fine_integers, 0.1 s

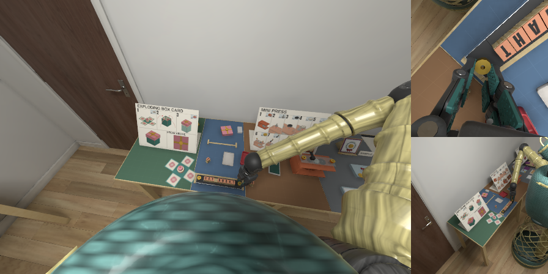R 418 -207 50, 0 0 -100, 91 40 0, 22. Base. Camera 126 0 820, 62 1 -78, 2 -100 0
41841,-20738,5048,-17142,-26321,-43,2174,0,0,0

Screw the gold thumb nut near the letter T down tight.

40858,-20903,5021,-22719,-21692,-48,1590,6,-2,2
